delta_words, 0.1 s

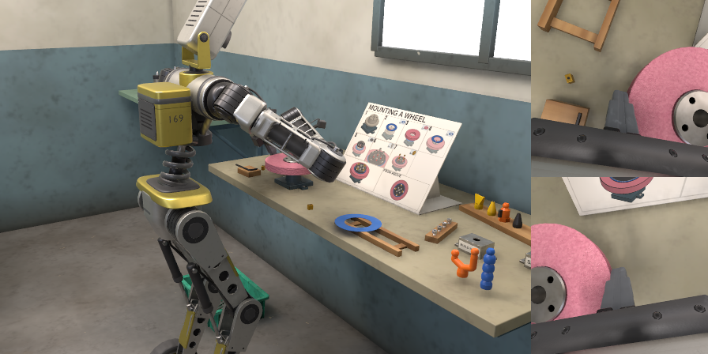R 165 537 1784, 39 87 30, 61 0 -79, 0. L 31 538 1957, 39 87 30, 62 0 -79, 0. Base. Camera 619, 0 30 95, 100 0 0

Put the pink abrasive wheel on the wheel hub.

R left 10 down 1 away 9 tipaway 2 ccw 1 tipleft 1 L right 6 down 1 near 12 tipnear 2 cw 2 tipright 2 B500500500
